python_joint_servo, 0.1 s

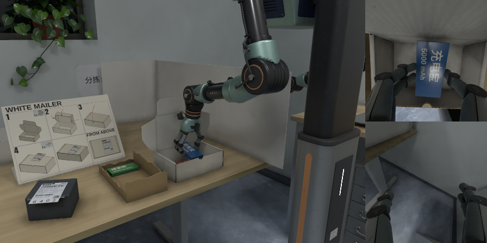R joints -20 27 89 39 -15 46, 480 -387 152, 81 5 -58, 34 -85 41, 126, tips 0 -75 146, 12 74 147, -12 74 147. L joints -26 1 105 1 -66 91, 311 243 82, 22 0 -98, 1 -100 0, 51, tips 0 42 145, 12 -25 146, -12 -26 146. Torso joints 905. Base. Camera -550 875 495, 79 -56 -27, -58 -82 -1
right.servo_j([-0.343, 0.469, 1.555, 0.680, -0.268, 0.806])
right.gripper.move(0.126)
right.move_thumb(0.000, -0.075, 0.146)
right.move_index(0.012, 0.074, 0.147)
right.move_middle(-0.012, 0.074, 0.147)
left.servo_j([-0.459, 0.022, 1.829, 0.019, -1.144, 1.583])
left.gripper.move(0.051)
left.move_thumb(0.000, 0.042, 0.145)
left.move_index(0.012, -0.025, 0.146)
left.move_middle(-0.012, -0.026, 0.146)
torso.move(0.905)
base.move(0.000, 0.000, 0.000)

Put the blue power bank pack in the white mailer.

right.servo_j([-0.343, 0.469, 1.554, 0.684, -0.267, 0.803])
left.servo_j([-0.404, 0.019, 1.708, 0.017, -1.114, 1.580])
left.gripper.move(0.036)
left.move_thumb(0.000, 0.026, 0.143)
left.move_index(0.012, -0.014, 0.143)
left.move_middle(-0.012, -0.013, 0.143)
